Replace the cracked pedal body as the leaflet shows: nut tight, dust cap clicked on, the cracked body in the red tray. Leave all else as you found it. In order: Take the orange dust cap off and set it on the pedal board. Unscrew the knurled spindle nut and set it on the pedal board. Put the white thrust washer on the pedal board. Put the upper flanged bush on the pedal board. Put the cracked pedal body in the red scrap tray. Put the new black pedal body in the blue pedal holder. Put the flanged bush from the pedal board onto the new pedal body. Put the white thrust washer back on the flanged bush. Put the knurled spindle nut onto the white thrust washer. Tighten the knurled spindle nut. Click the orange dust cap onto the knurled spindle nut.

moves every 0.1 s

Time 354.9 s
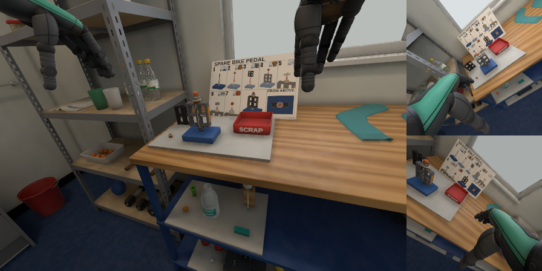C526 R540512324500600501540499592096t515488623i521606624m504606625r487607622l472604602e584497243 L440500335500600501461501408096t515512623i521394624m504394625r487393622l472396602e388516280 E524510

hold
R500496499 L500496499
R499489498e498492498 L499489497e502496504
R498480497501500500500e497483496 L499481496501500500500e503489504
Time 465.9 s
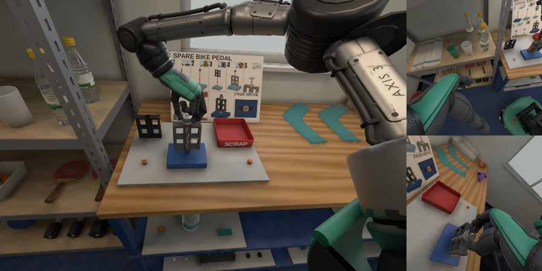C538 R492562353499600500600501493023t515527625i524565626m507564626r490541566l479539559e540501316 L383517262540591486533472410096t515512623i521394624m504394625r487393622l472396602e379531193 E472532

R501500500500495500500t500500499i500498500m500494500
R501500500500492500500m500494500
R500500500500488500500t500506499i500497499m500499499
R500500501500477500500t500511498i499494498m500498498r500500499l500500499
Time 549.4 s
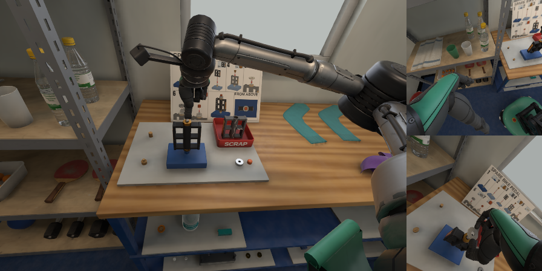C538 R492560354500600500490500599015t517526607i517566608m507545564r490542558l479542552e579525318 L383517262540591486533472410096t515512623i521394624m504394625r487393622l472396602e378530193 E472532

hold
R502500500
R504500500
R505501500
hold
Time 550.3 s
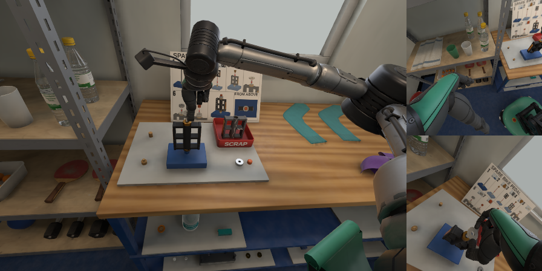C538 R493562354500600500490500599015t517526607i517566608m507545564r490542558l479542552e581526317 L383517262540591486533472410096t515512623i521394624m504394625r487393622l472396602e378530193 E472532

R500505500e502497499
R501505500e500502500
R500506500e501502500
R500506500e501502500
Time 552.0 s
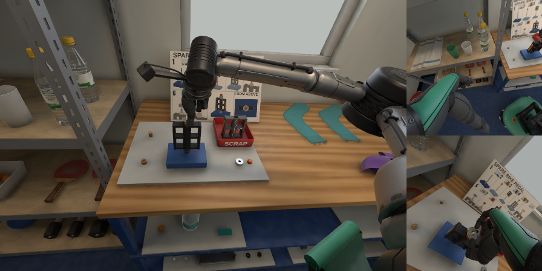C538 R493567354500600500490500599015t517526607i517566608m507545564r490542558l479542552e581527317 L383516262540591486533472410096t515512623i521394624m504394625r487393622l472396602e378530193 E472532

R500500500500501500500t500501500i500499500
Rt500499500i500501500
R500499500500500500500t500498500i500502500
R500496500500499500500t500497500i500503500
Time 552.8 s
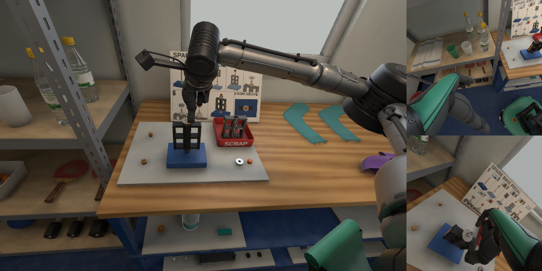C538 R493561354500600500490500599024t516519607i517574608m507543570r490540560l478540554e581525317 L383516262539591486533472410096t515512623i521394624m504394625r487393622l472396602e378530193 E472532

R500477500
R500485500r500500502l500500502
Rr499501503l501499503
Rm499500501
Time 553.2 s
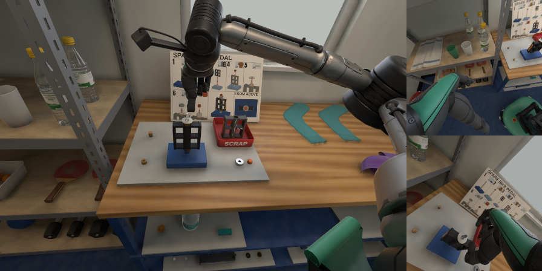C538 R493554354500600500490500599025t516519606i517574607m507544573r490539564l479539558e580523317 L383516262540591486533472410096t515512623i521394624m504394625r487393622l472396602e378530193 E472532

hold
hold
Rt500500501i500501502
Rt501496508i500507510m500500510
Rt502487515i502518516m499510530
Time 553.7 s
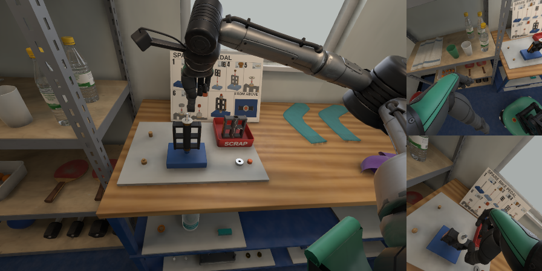C538 R493554354500600500490500599026t516519607i516576609m506543575r490540566l479539559e580523317 L383516262540591486533472410096t515512623i521394624m504394625r487393622l472396602e378530193 E472532

Rt501476515i503522514m499538546
Rt498475508i506518506m500553538
Rt498483501i505508501m502544518
Rt498492499i504506499m502529502
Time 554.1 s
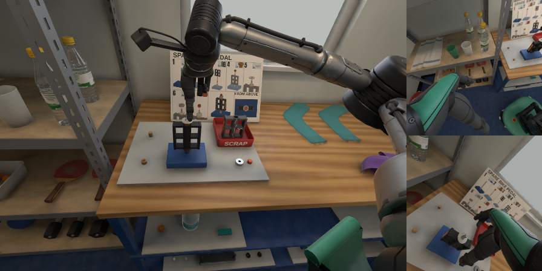C538 R493554354500600500490500599092t516490624i522602625m505593626r490540566l479539559e580523317 L383516262540591486533472410096t515512623i521394624m504394625r487393622l472396602e378530193 E472532

Rm501513499
hold
hold
R508498499t500510501i500495501m500495500
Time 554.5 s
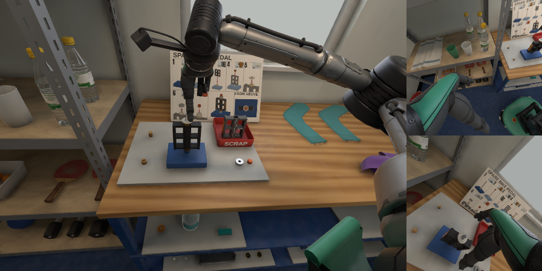C538 R493554354500600500490500599096t515488623i524606624m506606625r490540566l479539559e580523317 L383516262540591486533472410096t515512623i521394624m504394625r487393622l472396602e378530193 E472532

R516497498t500515501i500490501m500489500
R528497498t500515501i500488501m500488500
R536498497t500513500i500488500m500488500
R543500497t500513500i500489500m500488500
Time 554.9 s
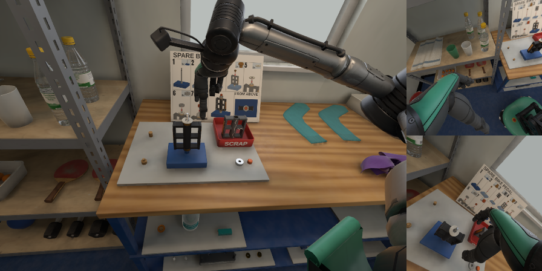C538 R503553353500600500490500599072t515505624i524592626m506592625r490540566l479539559e589525313 L383516262540591486533472410096t515512623i521394624m504394625r487393622l472396602e378530193 E472532

R545503497t500506500i500489500m500488500
R545510497t500505500i500490500m500490500
R541518497t500504500i500496500m500495500
R535528497t500499500m500499500
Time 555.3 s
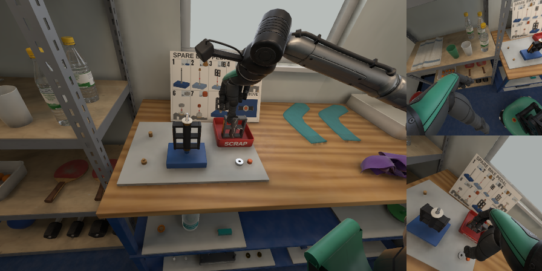C538 R519556352500600500490499599052t515513624i524580626m506580626r490540566l479539559e603530301 L383516262540591486533472410096t515512623i521394624m504394625r487393622l472396602e378530193 E472532

R529535497t500504500i500498500m500497500r500500499
R523540498t500501500m500499500r501500500
R519543499t500503500m500498500r500501500
R516543499t499500500m500501500r500500501
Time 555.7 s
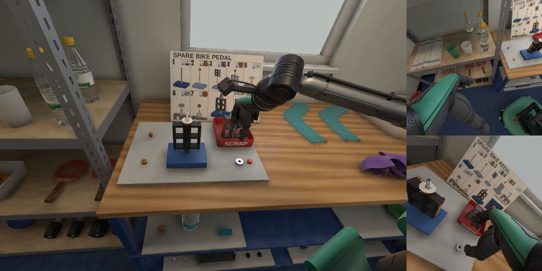C538 R531571351500600500490500599047t515516624i524578626m506578625r490540566l479539559e612533290 L383516262540591486533472410096t515512623i521394624m504394625r487393622l472396602e378530193 E472532

R515543499
R513539499
R511535499e505504491
R506526499m500499500e503504496
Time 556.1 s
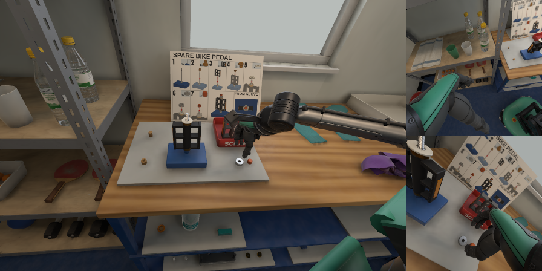C538 R537590351500600500490500599047t515516624i524578626m506578625r490540566l479539559e615534284 L383516262539591486533472410096t515512623i521394624m504394625r487393622l472396602e378530193 E472532

R502518499e501503499
R500508500
R500503500500501500500
hold
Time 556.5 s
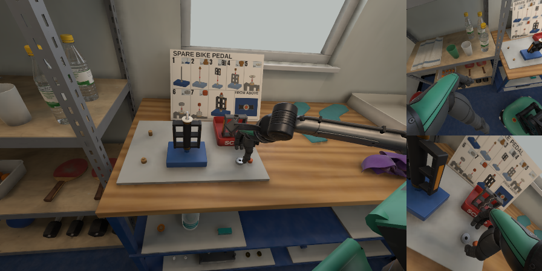C539 R538594351500600500490500599047t515516624i524578626m506578625r490540566l479539559e615534284 L383515262539591486533472410096t515512623i521394624m504394625r487393622l472396602e378530193 E472532

R500500500500500500500
R500500500500499500500
hold
hold
R501505499t500503500i500497500m500497500
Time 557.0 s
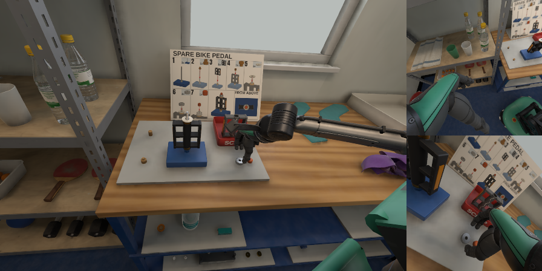C539 R538594351500600500489500599047t515516624i524578626m506578625r490540566l479539559e615534284 L383515262540591486533472410096t515512623i521394624m504394625r487393622l472396602e378530193 E472532

R502511498t500505500i500494500m500495500
R502515498i500494500m500495500
R501515499500500501500t500504500i500494500m500495500
R500512500t500504500i500494500m500495500
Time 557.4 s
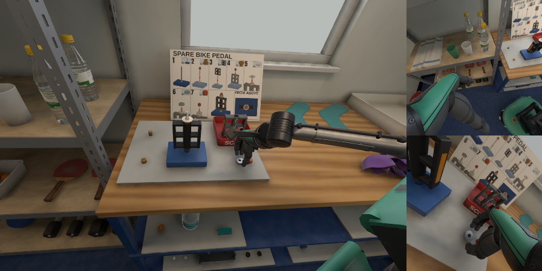C539 R539599350500600500489500599035t515521624i524571626m506572625r490540566l479539559e615534284 L383515262540591486533472410096t515512623i521394624m504394625r487393622l472396602e378530193 E472532

R500507500t500504500i500494500m500495500
R500503500t500504500i500494500m500495500
Rt500505500i500494500m500495500
Rt500505500i500499500m500494500
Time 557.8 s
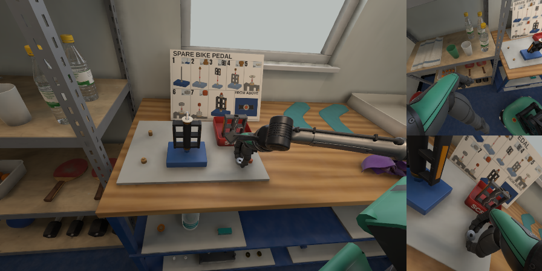C539 R539601350500600500489500599025t515525624i524565626m506566626r490540566l479539559e615534284 L383515262540591486533472410096t515512623i521394624m504394625r487393622l472396602e378530193 E472532

R500500499t501500500m500494500
Rt500499500m500494500
Rt500505499i500495499m500499499r500500499
Rt500512497i499493498m500498498r500501498l500501499
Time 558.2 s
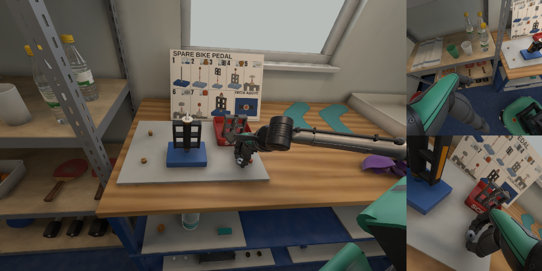C539 R539601350500600500489500599023t515525625i524564626m506561626r490540566l479539559e615534284 L383516262540591486533472410096t515512623i521394624m504394625r487393622l472396602e378530193 E472532

Rt501515496i499493498m500496497r500500497l501500497
Rt501513497r500500497l501500497
Ri499493498r500500497l501500497
Rt502512497r500500497
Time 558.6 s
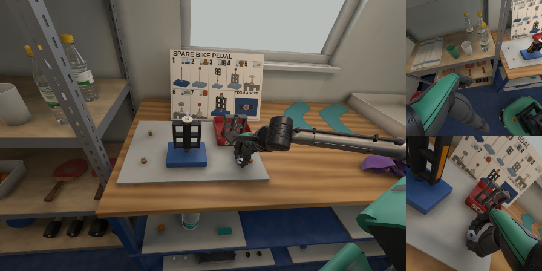C539 R539602350500600500489500599020t514527624i524563626m507561625r490540563l479539556e615534284 L383515262540591486533472410096t515512623i521394624m504394625r487393622l472396602e378530193 E472532

Rr500500497l500500498
R500498500
R500491500t502513497m499495498r500500497l500500498
R499482500500499500500i498492498l500501498
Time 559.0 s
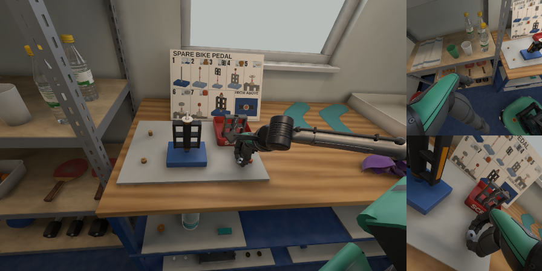C539 R539600350500600500489500599020t515527624i524563626m506561625r491540559l479539554e615534284 L383515262540591486533472410096t515512623i521394624m504394625r487393622l472396602e378530193 E472532

R497473500500495500500t502514497r500501498
R495466500500489500500l500501499
R492463501500478500500
R489463501500468500500m500494498r499501499l500501499e503502493 Le501500500
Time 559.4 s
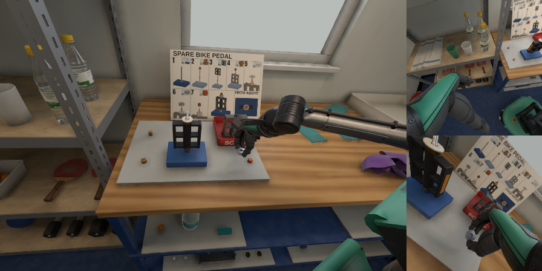C539 R537589350500600500479500598020t515528624i524564626m506561625r491541558l479540552e616533281 L383515262540591486533472410096t515512623i521394624m504394625r487393622l472396602e378530193 E472532

R489464501500464500500
R489464501500463501500
R489465501500462501500i499491497m500495498r500501499l500501499
R488464502500462501500
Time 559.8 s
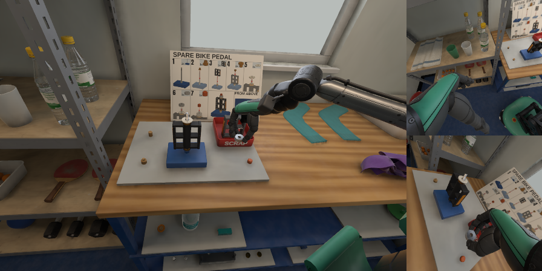C538 R532574351500600500429500570020t515528624i524563626m506561625r490542557l478542551e616534282 L383516262540591486533472410096t515512623i521394624m504394625r487393622l472396602e378530193 E472532

R487465502500462501500
R485466501500462501500
R481468502500463500500
R476472502500463500500
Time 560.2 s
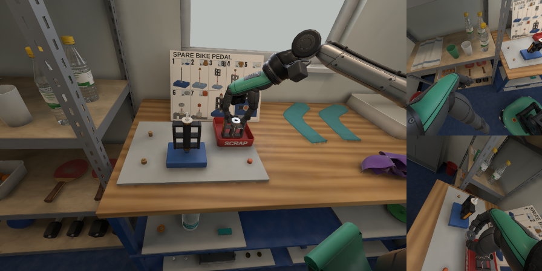C538 R525560351500600500403500524020t515527625i524563626m506561625r490542556l478542551e609532293 L383516262539591486533472410096t515512623i521394624m504394625r487393622l472396602e378530193 E472532

R471480502500463500500e469487539
R467487503500463500500
R464493503500467500500
R461500503500472500500
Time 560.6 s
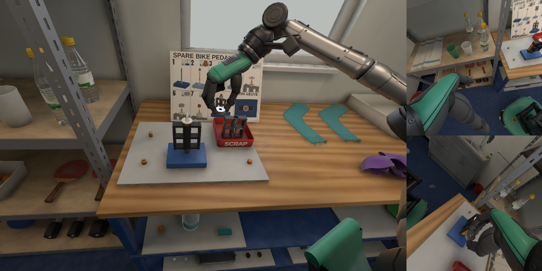C538 R512554352500600500404500473020t515527625i524563626m506561625r490542556l478542551e594527309 L383516262539591486533472410096t515512623i521394624m504394625r487393622l472396602e378530193 E472532

R459502503500483500500
R458502503
R466502502
R477501501501501501500e485496507
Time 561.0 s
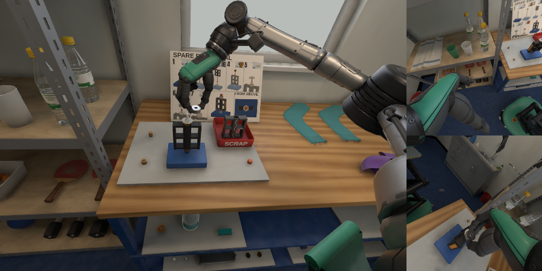C538 R497555353500600499409500459020t515527625i524563626m506561625r490542556l478542551e580526318 L383516262539591486533472410096t515512623i521394624m504394625r487393622l472396602e378530193 E472532

R489501501501502501500e495497502
R496500500e498498501
Re500498500
R500499500500499500500
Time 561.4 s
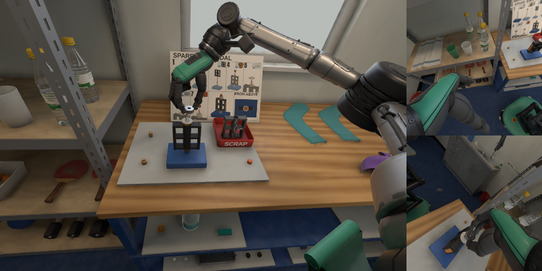C538 R493555354500600500408500460020t515527625i524563626m506561625r490542556l478542551e578526318 L383517262539591486533472410096t515512623i521394624m504394625r487393622l472396602e378531193 E472532

Rt500514496r500501500
hold
hold
hold
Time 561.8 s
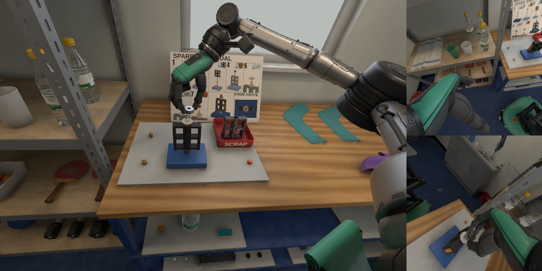C538 R493556354500600500409500459019t513527624i524563626m506561625r490543556l478542551e578525318 L383517263540591486533472410096t515512623i521394624m504394625r487393622l472396602e378531193 E472532

R500500500
R498500500
R497501500t503514497
R497501500
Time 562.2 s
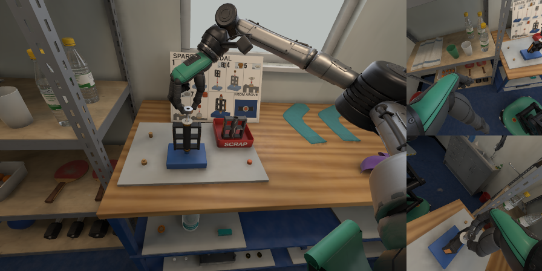C538 R492556354500600500409500459020t514527624i524563626m506561625r490543556l478542551e578525319 L383517263540591486533472410096t515512623i521394624m504394625r487393622l472396602e378531193 E472532

R499502500
R500504500
R500505500
R500505500
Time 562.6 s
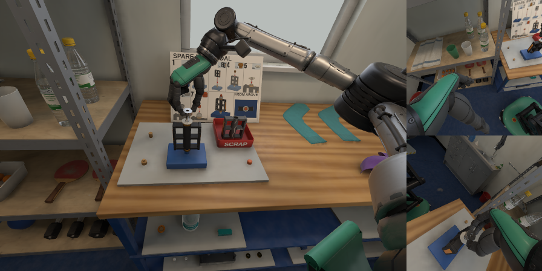C538 R492558354500600500409500459020t514527625i524563626m506561625r490543556l478542551e577526319 L383517263540591486533472410096t515512623i521394624m504394625r487393622l472396602e378531193 E472532

R500505500
R500505500
R501505500
R501505500
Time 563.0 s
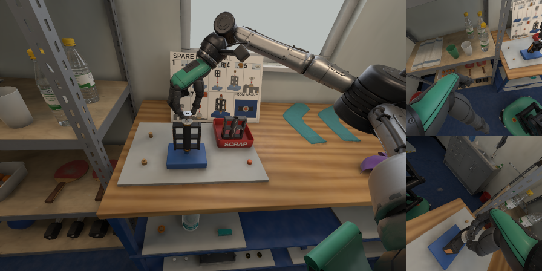C538 R492560354500600500409500459019t514528625i524563626m506561625r490543556l478542551e578527319 L383517263540591486533472410096t515512623i521394624m504394625r487393622l472396602e378531193 E472532

R500505500
R500505500
R500505500
R501505500
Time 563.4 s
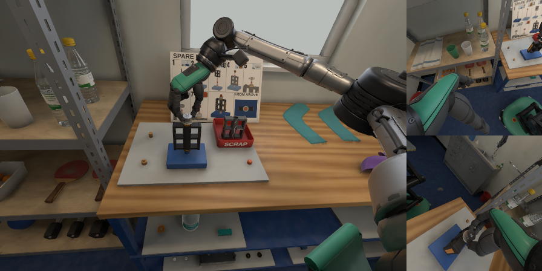C538 R491562354500600500409500459019t515528625i524563626m506561625r490543556l478542551e578528319 L383517263540591486533472410096t515512623i521394624m504394625r487393622l472396602e378531193 E472532

R501504500
R500500500
hold
hold
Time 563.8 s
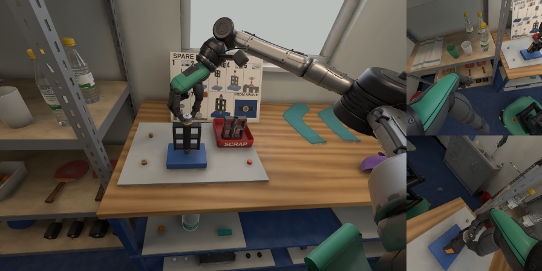C538 R491562354500600500409500459019t515528625i524563626m506561625r490543556l478542551e578528319 L383517263540591486533472410096t515512623i521394624m504394625r487393622l472396602e378531193 E472532

R501500500
hold
hold
R501500500500508500500
R501501500500518500500
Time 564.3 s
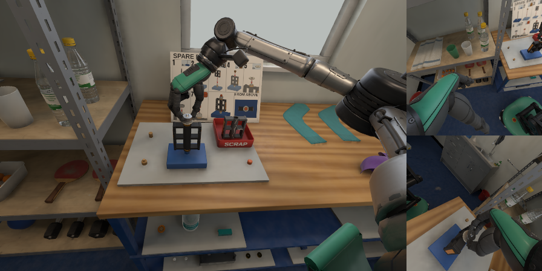C538 R492562354500600500406500466019t514528625i524563626m506561625r490543556l478542551e579528318 L383517263540591486533472410096t515512623i521394624m504394625r487393622l472396602e379531193 E472532

R501501500500533500500
R502501501500546500500
R502502500500552500500
R502502500500553500500t502512497e519492487
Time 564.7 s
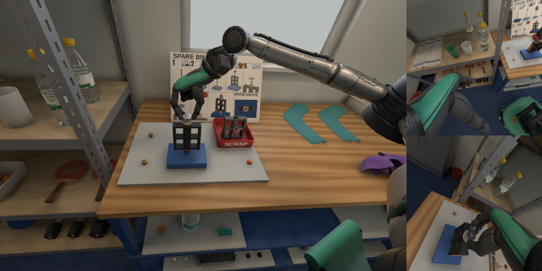C538 R492562355500600500404500528019t514528625i524564626m506562625r490543556l478542551e589527313 L383517263540591486533472410096t515512623i521394624m504394625r487393622l472396602e378531193 E472532

R502502500500553500500
R502502500500553499500
R501502499500553499500
R501502499500554499500
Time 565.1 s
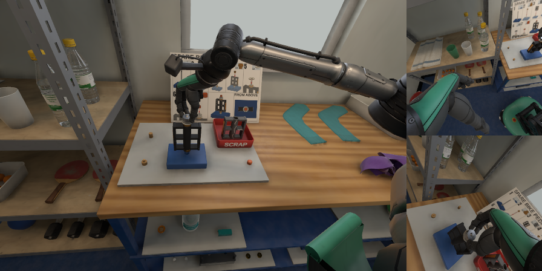C538 R492562354500600500449500586019t514528625i524564626m506562625r490543556l478542551e589524313 L383517263540591486533472410096t515512623i521394624m504394625r487393622l472396602e378531193 E472532

R501502499500555499500e469486516
R501502499500556499500
R501502499500556498500e454485517 Le500499498
R501503499500556498500t503512497m500496499
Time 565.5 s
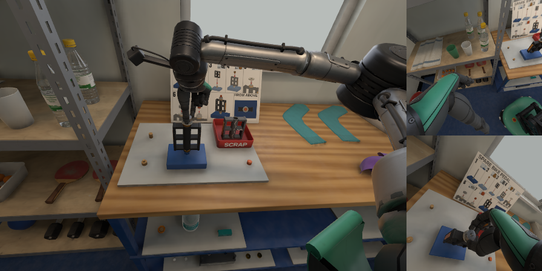C538 R492562354499600500524500597019t514528625i524563625m506561625r490543556l478542551e575519319 L383517263539591486533472410096t515512623i521394624m504394625r487393622l472396602e378530193 E472532

R500502499499555498500e449479509 Le500500499
R500503499499555498500e450467501 Le499502504
R500502498500555498500e450462494
R500502498500556498500e451466490
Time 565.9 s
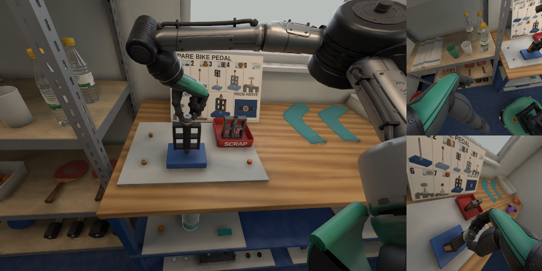C538 R492562353499600501585500552020t515527625i524563625m506561625r490543556l478542551e555507320 L383517262539591486533472410096t515512623i521394624m504394625r487393622l472396602e378531193 E472532

R500502499499556499500e453472488
R500502499499554499500e459484490
R500501499499538499500
hold
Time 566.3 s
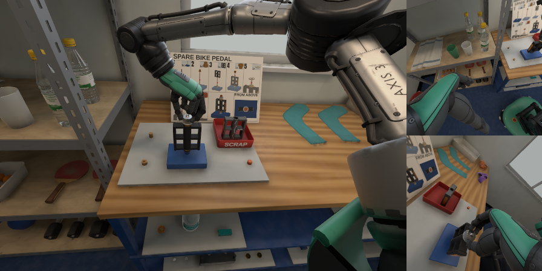C538 R492562353500600500600500492020t515527625i524563625m506561625r490543556l478542551e540500316 L383517263540591486533472410096t515512623i521394624m504394625r487393622l472396602e379531193 E472532

R500502500500504500500
hold
hold
R500500500500500500500
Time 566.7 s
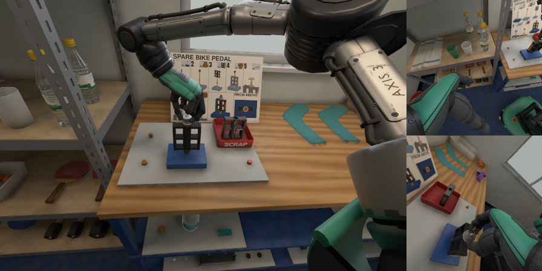C538 R492562353500600501600501491020t514527625i524563625m506561625r490543556l478542551e539501317 L383517263539591487533472410096t515512623i521394624m504394625r487393622l472396602e378531193 E472532

hold
hold
hold
R500500500
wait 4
R500501500500498500500t502507498i499496499m500498499
R501502500499495500500t500501500i500499500m500499500
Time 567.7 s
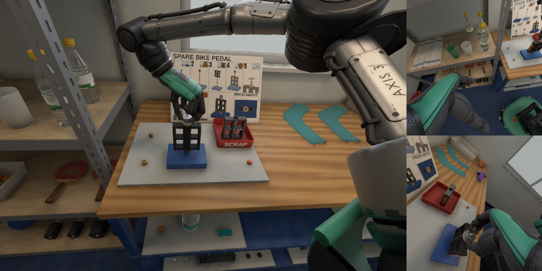C538 R492562353500600501600500492020t514527624i524563625m506561625r490543556l478542551e539501316 L383517263540591486533472410096t515512623i521394624m504394625r487393622l472396602e378531193 E472532

R501502500499485500500t500499500i500501500m500501500
R501502500500474500500t500499500i500502500m500502500
R501501501500460500500t500498500i500502500m500503500e522490496
R502500501500450500500t500498500i500503500m500503500
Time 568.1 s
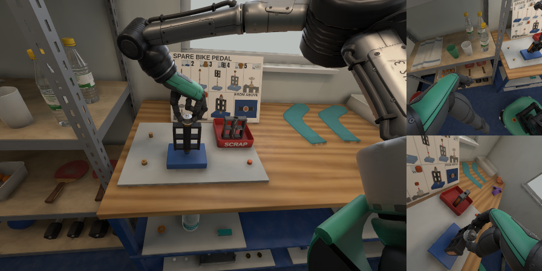C538 R492563353500600500593500536025t514524625i524565626m506564626r490543556l478542551e545498315 L383517263540591486533472410096t515512623i521394624m504394625r487393622l472396602e378530193 E472532

R502499501500444501500t500496500i500505500m500507500r500499502l500499501e540490494
R501499501500443501500t500498500r500500504l501498505
R501499501500444501500t501500500r500499504l500498504
R501500500500444501500t501502500r500497504l501498504
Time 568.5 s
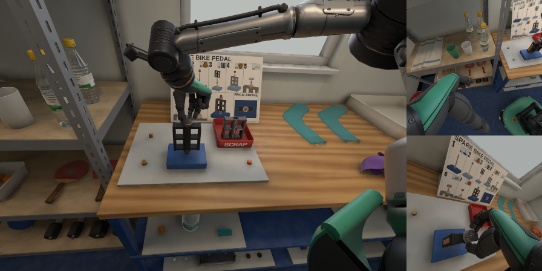C538 R493563354500600499548500588033t515522625i524570626m506570626r490542560l478540554e562497314 L383517263540591487533472410096t515512623i521394624m504394625r487393622l472396602e378531193 E472532

R500500501500443501500r500498504l501498503
R500500501501443501500r500498503l501499503
R501500501501444501500r500500502
R501499501500444502500r500500502l500500501
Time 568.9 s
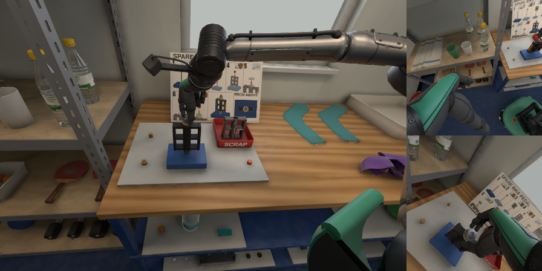C538 R493563354501600500460500592031t515524625i524570626m506570626r490540564l479538558e583507311 L383517263540591486533472410096t515512623i521394624m504394625r487393622l472396602e378531193 E472532

R500499501499446502500l500500501
R500499502500449502500r500500502
R500500502500451502500l500501501
R499499502499452501500
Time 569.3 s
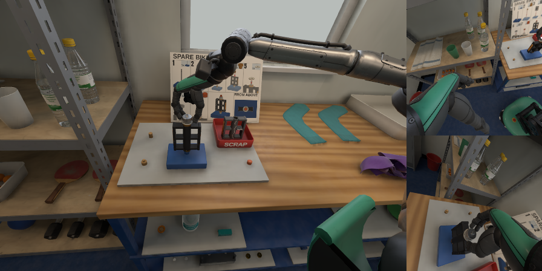C538 R493563354501600501413500549031t515524625i524570626m506570626r490540566l479539559e591516309 L383517263540591486533472410096t515512623i521394624m504394625r487393622l472396602e378531193 E472532

R499499501499450501500e488516513
R499500501499447501500
R500501500499444501500
R498499500499443501500
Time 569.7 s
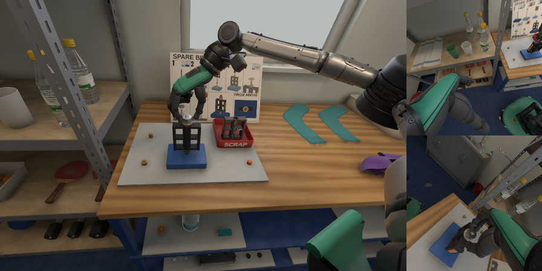C538 R492563355501600501403501477031t515524625i524570626m506570626r490540566l479539559e583522315 L383517263539591486533472410096t515512623i521394624m504394625r487393622l472396602e378531193 E472532

R498499499499443501500e450501522
R498500498499443500500
R498500498499443500500e443499514
R498500498499443500500e442496509
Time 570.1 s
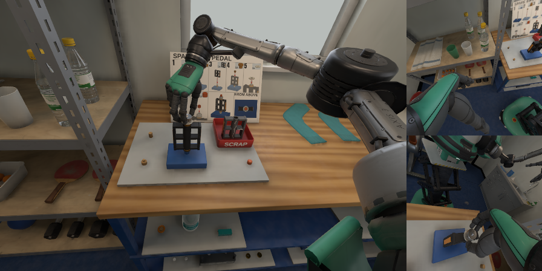C538 R492563354499600501458500409031t515524625i524570626m506570626r490540566l479539559e563522323 L383517263539591486533472410096t515512623i521394624m504394625r487393622l472396602e378531193 E472532

R499500499499453499500
R499499499500475499500
hold
R502499499500499499500
